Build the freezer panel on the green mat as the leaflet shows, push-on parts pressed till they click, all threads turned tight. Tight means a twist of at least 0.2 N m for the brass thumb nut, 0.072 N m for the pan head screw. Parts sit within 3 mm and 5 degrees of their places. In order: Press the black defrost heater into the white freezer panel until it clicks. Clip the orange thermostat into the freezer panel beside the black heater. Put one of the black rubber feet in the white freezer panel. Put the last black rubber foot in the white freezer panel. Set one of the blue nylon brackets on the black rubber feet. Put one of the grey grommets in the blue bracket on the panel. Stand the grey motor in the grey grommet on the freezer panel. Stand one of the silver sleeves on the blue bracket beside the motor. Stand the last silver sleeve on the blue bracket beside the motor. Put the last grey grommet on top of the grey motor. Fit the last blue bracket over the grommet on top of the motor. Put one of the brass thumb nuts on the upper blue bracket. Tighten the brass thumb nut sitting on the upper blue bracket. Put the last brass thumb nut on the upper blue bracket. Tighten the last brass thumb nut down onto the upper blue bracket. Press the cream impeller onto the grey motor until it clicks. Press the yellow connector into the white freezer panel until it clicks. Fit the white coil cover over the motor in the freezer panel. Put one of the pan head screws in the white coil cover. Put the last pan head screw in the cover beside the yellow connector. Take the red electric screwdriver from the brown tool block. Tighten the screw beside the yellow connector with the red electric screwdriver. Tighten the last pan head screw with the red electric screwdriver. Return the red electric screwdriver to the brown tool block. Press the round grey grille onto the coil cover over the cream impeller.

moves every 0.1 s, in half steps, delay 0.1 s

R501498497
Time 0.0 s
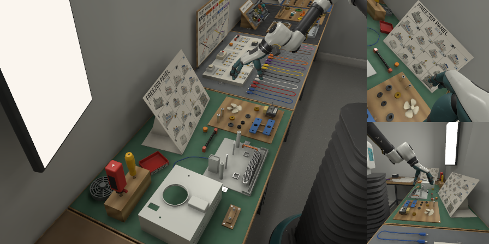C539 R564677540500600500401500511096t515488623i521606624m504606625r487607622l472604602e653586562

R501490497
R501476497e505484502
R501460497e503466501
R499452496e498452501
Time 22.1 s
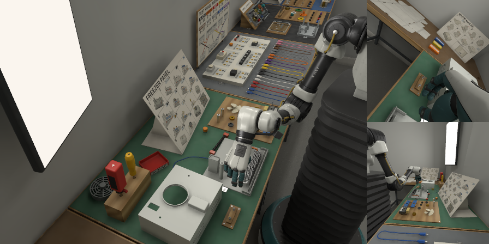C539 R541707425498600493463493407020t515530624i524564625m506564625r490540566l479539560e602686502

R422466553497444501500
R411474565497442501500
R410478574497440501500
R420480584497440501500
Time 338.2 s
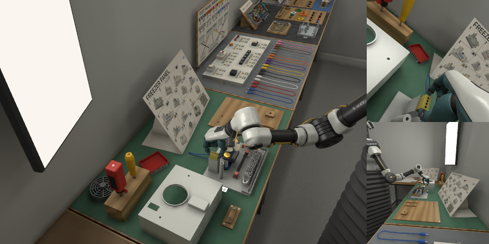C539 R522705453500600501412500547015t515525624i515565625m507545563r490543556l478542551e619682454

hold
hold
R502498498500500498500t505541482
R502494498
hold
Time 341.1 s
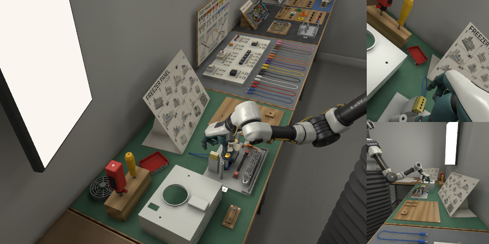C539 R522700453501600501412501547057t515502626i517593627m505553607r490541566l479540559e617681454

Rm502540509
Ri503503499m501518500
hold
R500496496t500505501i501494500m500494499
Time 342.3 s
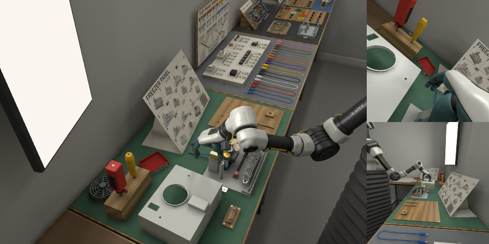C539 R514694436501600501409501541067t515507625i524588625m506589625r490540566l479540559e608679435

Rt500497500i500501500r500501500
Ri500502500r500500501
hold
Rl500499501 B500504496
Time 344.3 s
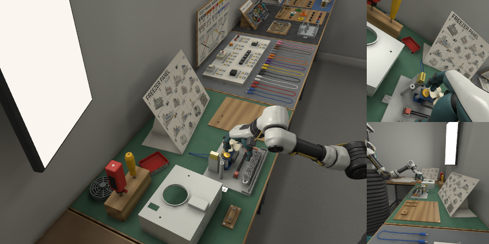C539 R542694442501600500423501564068t515505625i524588625m506588625r490540566l479539560e632679416

hold
hold
hold
R499496494
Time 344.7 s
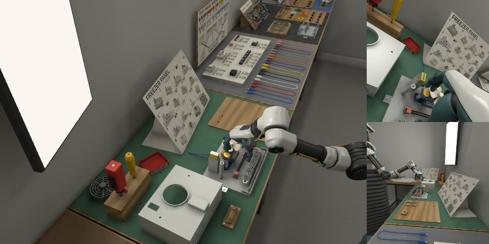C539 R542694442501600500423501564068t515505625i524588625m506588625r490540566l479539560e632679416

R485494474500498500500
R464492450500494500500
R443490425500490500500
R432490411500488502500
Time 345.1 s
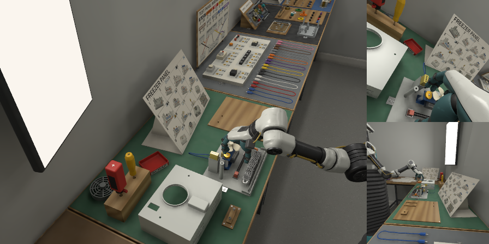C539 R537693436501600500422501562068t515505625i524588625m506588625r490540566l479539560e627677409

R425490404500488502500
R427490404500488502500
R425486404500488502500
R427484404500488502500
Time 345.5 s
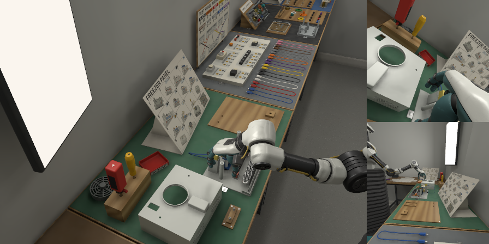C539 R523692419501600500417500556068t515505625i524588625m506588625r490540566l479539560e617669396

R427482404500488502500
R430484407500490500500
R446500427500492502500
R464518452500494502500
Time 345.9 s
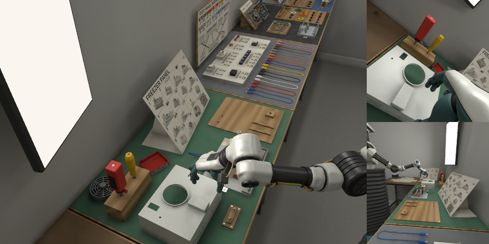C539 R509690402501600500413501550068t515505625i524588625m506588625r490540566l479539560e608657387

R488522478
hold
hold
hold
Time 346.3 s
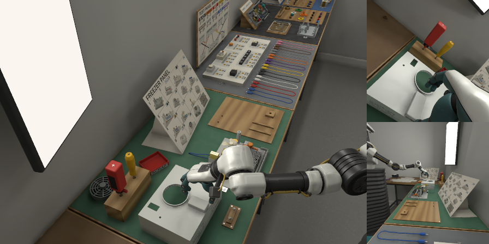C539 R506693397500600500412500548068t515505625i524588625m506588625r490540566l479539560e607655386

R502498498
hold
hold
R500512502
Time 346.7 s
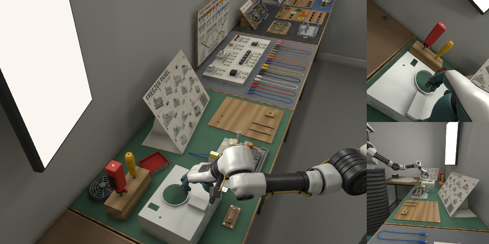C539 R506693397500600500412500548068t515505625i524588625m506588625r490540566l479539560e607655386

R500528502498500500500
R502542502
R502538500
R502530500
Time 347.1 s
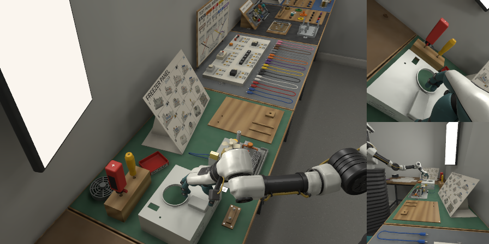C539 R505699398500600499412500548068t515505625i524588625m506588625r490540566l479539560e607656387

R502520500
hold
R504502499
hold
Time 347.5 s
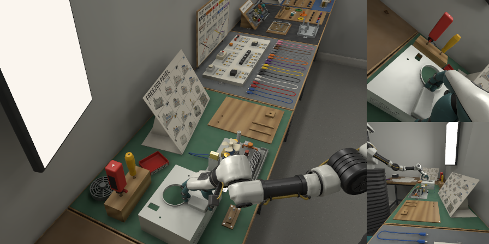C539 R505703398500600499412500548068t515505625i524588625m506588625r490540566l479539560e608656387

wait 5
R504494497t500504500i500495500m501495500
hold
R504496497m500495500
Rt500504500i500501500m500501500
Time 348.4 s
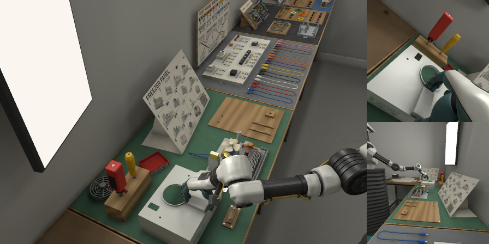C539 R505703398500600499412500548061t515508625i524584625m507584625r490540566l479539560e608657387

hold
Rt499500500i500499500m500499500
Rt501518498i499489499m500489498r500500498l500501498
Rt502536492i499480498m499480496r500500497l501500497
Rt504549484i498474495m499475493l501500497
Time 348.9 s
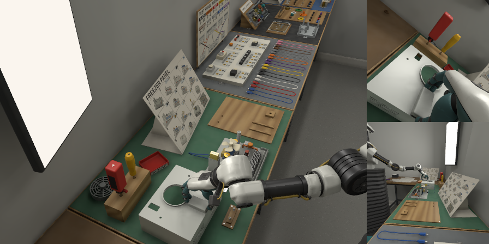C539 R506703398500600499412500548057t515511625i523583625m506583625r490540565l479539559e608657387

Ri498476496r500500497l501501497
Rt505549483i498473495m499474493r500500497l501500497
Rr500500497l500500498
Rr500500497l500500498
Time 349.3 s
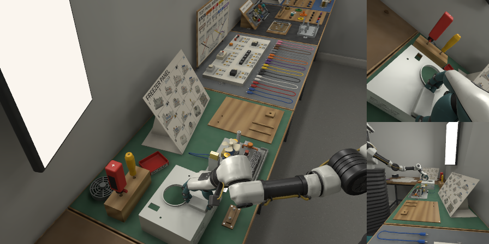C539 R506703398500600499412500548055t515512625i523583625m506583625r490540562l479539555e608657387

hold
Rr500501497l500501498
R504490499
R509462504
R516426511500498500500r499501498l500501499
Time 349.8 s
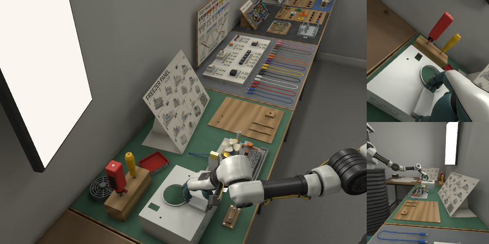C539 R506703398500600499412500548055t515512625i524583625m506583625r490541558l479540553e608657387

R533396526500496500500
R553390543502492500500
R570392558502492500500
R577396565500490500500t504549483m500474492r500502499l500501499
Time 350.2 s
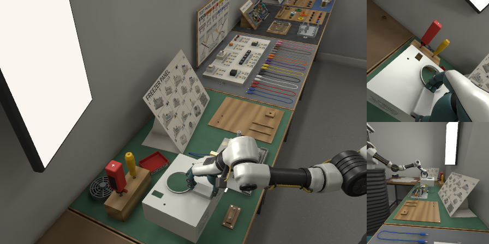C539 R513686404500600500411500545055t515512625i524583625m506582625r490542556l478541552e611662390

R583406572500490500500
R586418579500490500500
R590442591
R592466599502496500500
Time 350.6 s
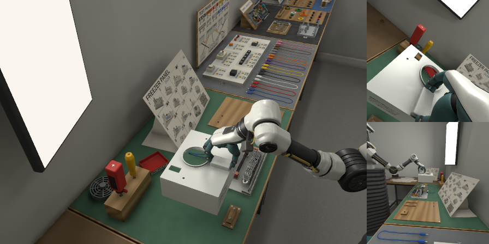C539 R528670418500600499408500540055t515512625i524582625m507582625r490543556l478542551e615668402

R593490605502500500500
R593500607500502500500
R593506605500506498500
R590508601500510500500
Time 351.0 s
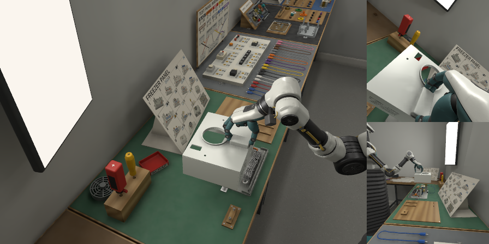C539 R545669438500600500408500540055t515512625i524582625m507582625r490543556l478542551e629674427

R574520582500510500500
R556532561500506500500
R532528531
hold
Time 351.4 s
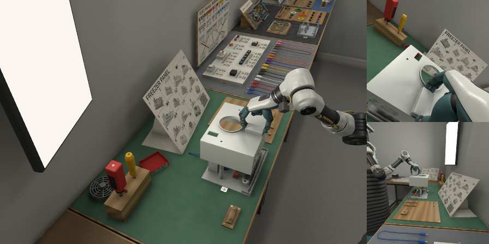C539 R558674454500600499410500545055t515512625i524582625m507582625r490543556l478542551e647671451

hold
hold
hold
hold
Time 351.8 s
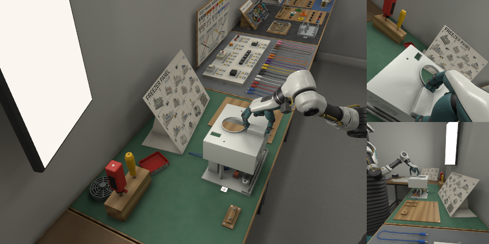C539 R559675454500600499410501545055t515512625i524582625m507582625r490543556l478542551e648670452

hold
R502496500
hold
hold
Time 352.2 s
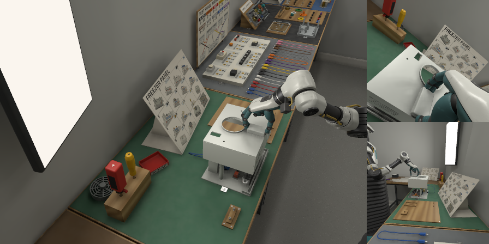C539 R559675455500600499411501545055t515512625i524582625m507582625r490543556l478542551e648670452

R500494498
hold
hold
R502514498
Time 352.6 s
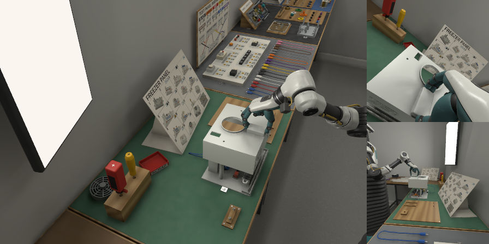C539 R559675455500600499411501545055t515512625i524582625m507582625r490543556l478542551e648670452

R502534498502502502500
R501550496
R501550496
R502550498
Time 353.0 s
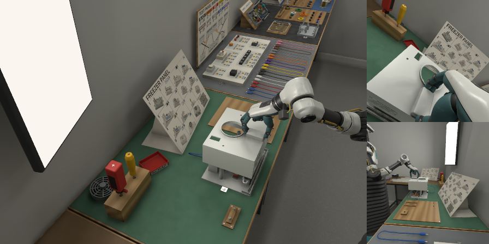C539 R559683455500600500411500545055t515512625i524582625m507582625r490543556l478542551e651674449

R502548498
R502548498502500502500
R502542498
R502532498
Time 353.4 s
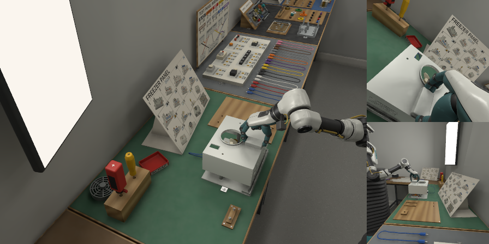C539 R559693455500600501411500545055t515512625i524582625m507582625r490543556l478542551e655677445

R500518498
R500508498
hold
hold
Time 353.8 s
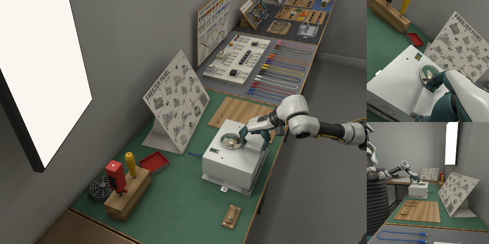C539 R559697455500600501411500545055t515512625i524582625m507582625r490543556l478542551e656678444

hold
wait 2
R501494496
R501492494
hold
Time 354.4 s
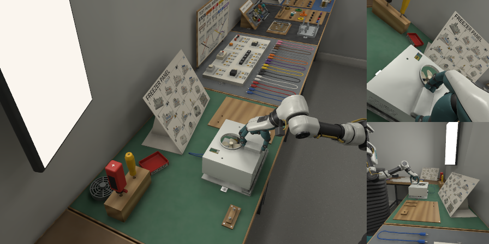C539 R559697455500600501411500545055t515512625i524582625m507582625r490543556l478542551e656678444

hold
hold
R502496498
R502500500
R502502500
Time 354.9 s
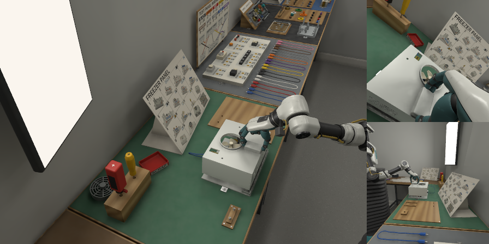C539 R559697454500600501411499545055t515512625i524582625m507582625r490543556l478542551e655678444

R502504500
R502504498
R502506498
R502506498
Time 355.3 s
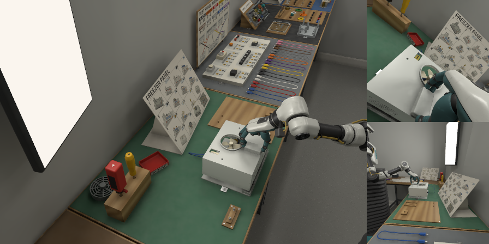C539 R559698455500600501411499545055t515512625i524582625m507582625r490543556l478542551e656679443

R502506498
R502506498
R502506498
R502506498
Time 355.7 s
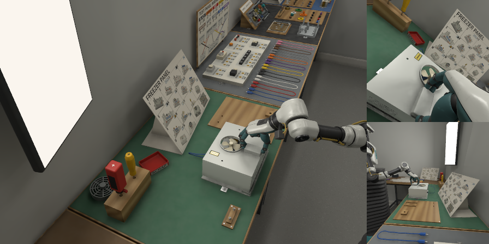C539 R559700455500600501411499545055t515512625i524582625m507582625r490543556l478542551e657679443

R502506498
R502506498
hold
hold
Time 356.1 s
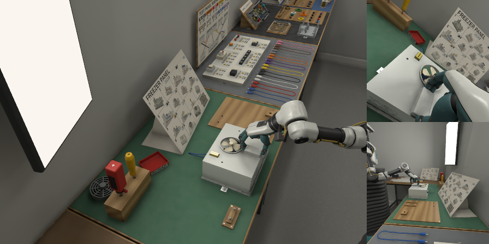C539 R559702455500600501411499545055t515512625i524582625m507582625r490543556l478542551e657680442

R500496498
hold
hold
R502496498
Rt505549483
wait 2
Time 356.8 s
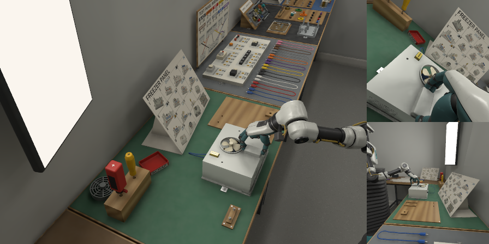C539 R559702455500600501411500545055t515512625i524582625m507582625r490543556l478542551e657680442

hold
Rt505548484i498474495m499475492
R500496498500500500500t502524496i499487499m499487498
Rt500499500i500501500m500500501
Rt500498500i500502500m500502500
Rt500496500i500504500m500504500
Rt500494499i500505500m500505499r500498502l500499502
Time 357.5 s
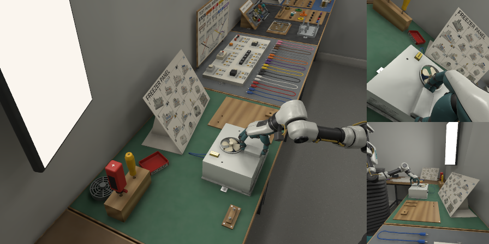C539 R559702455500600501411500545062t515509625i524585625m507585626r490543556l478542551e657679442

Rt500497500r500499504l500499503
R502498498t500505500i499497500m500497500r500497510l501497508
Rt501519499i499490500m499490499r500499506l501498505
Rt500509500i500496500m500496500r500499505l501499505
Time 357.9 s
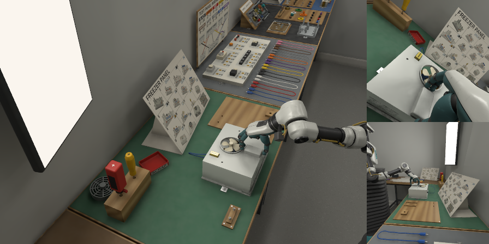C539 R559702455500600501411500545059t515510625i523584626m506584625r490540564l478539557e657680442

Rt501523497i499490499m500490498r500500499l501500500
Rt502529495i499486499m500487498r500500497l501500498
R499490496t501520497i499491499m500491498
R499462492t501514498i500493499m499492499r500500497l501500498
R494440477t500510499i500495500m500494499r500500497l500500498
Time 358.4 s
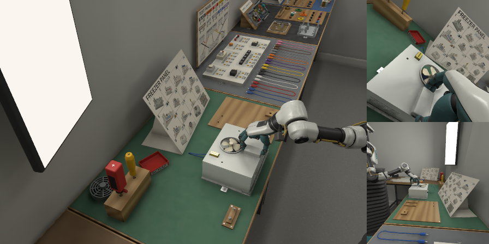C539 R559701454500600501411500545057t515512624i523584625m507584625r490540562l479539556e657679442

R480448439500494502500t500507500i500496500m500495500l500500498
R467478398500488500500t500505500i500497500m500497500r500501497l500500498
R456510374500476500500t500504500i500497500r500501499l500501499
R451528371500466500500t501503500i500498500m500498500r500501500
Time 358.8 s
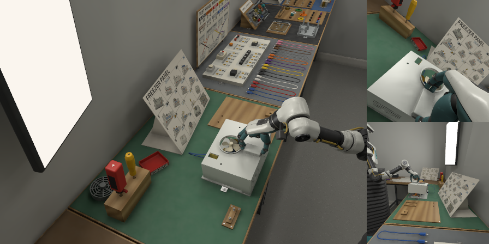C539 R555694442500600500409499541055t515513624i523582625m506583625r490541559l479539554e647684425

R448542377500460500500t500495500i500502500m500502500r500499504l500499504
R444544384500460500500r500499504l500499503
R455534411500468500500
R474518450498480500500r500500502l500500502
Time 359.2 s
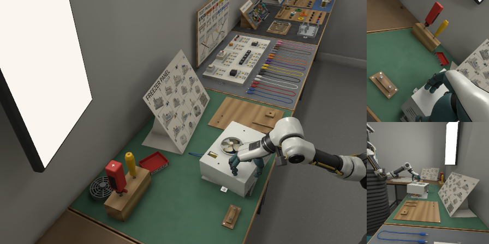C539 R544702420500600501401500517058t515511624i524583625m506583625r490540562l478539556e640684405

R495506485r500500502
Rr500500502
Rr500500502l501500502
R502484498t500493500i500507500m500507500r500500502
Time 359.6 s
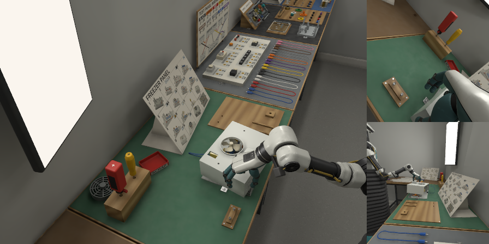C539 R542704416500600500401500511059t515510624i524584625m506584625r490540564l478539558e640684405

R501458496
R505436505502504500500
R516432530504518499500t500498500
R527446558508532499500
